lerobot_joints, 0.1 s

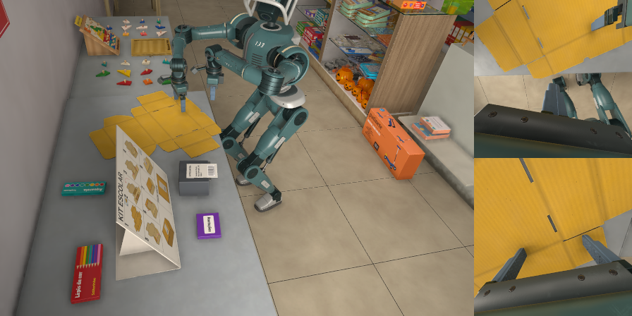R joints 84 25 -92 91 -96 86 -109, 473 -74 17, -1 0 -100, -7 -100 0, 110. L joints 106 40 -94 115 103 -91 45, 390 131 151, 1 0 -100, -50 -87 -1, 0. Torso joints 287. Base. Camera 987 1356 972, -40 -65 -65, -88 47 7
{"right_j1.pos": 83.7, "right_j2.pos": 24.7, "right_j3.pos": -91.9, "right_j4.pos": 91.2, "right_j5.pos": -95.6, "right_j6.pos": 86.0, "right_j7.pos": -109.0, "right_grip.pos": 100, "left_j1.pos": 106.0, "left_j2.pos": 40.5, "left_j3.pos": -93.8, "left_j4.pos": 115.5, "left_j5.pos": 103.3, "left_j6.pos": -90.7, "left_j7.pos": 44.8, "left_grip.pos": 0, "t1.pos": 287.3, "forward.pos": 0.0, "left.pos": 0.0, "turn_left.pos": 0.0}

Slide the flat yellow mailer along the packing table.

{"right_j1.pos": 84.7, "right_j2.pos": 19.8, "right_j3.pos": -91.2, "right_j4.pos": 83.4, "right_j5.pos": -94.5, "right_j6.pos": 86.8, "right_j7.pos": -115.5, "right_grip.pos": 100, "left_j1.pos": 106.0, "left_j2.pos": 40.5, "left_j3.pos": -93.8, "left_j4.pos": 115.4, "left_j5.pos": 103.3, "left_j6.pos": -90.7, "left_j7.pos": 44.8, "left_grip.pos": 0, "t1.pos": 287.4, "forward.pos": 0.0, "left.pos": 0.1, "turn_left.pos": 0.0}
